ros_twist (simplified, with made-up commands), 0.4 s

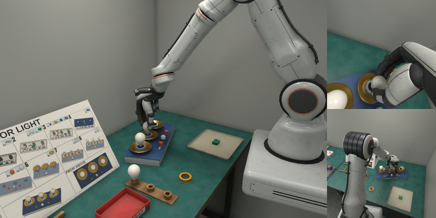R 654 -127 106, -1 0 -100, 81 -58 0, 34, tips 22 35 176, 34 90 177, 9 92 177, -14 61 79, -32 59 72. Base. Camera 151 775 594, 39 -84 -37, -91 -41 -1

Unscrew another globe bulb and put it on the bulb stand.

twist: {linear: {x: 0.001, y: 0.000, z: 0.001}, angular: {x: 0.00, y: 0.00, z: -0.14}}
gripper: {position: 0.039}
thumb: {thumb_x: -0.002, thumb_y: -0.031, thumb_z: 0.005}
index: {index_x: 0.003, index_y: 0.014, index_z: 0.001}
middle: {middle_x: 0.000, middle_y: 0.018, middle_z: 0.004}
ring: {ring_x: 0.000, ring_y: 0.000, ring_z: 0.000}
little: {little_x: 0.000, little_y: 0.000, little_z: 0.000}
cmd_vel: {linear: {x: 0.000, y: 0.000}, angular: {z: 0.000}}
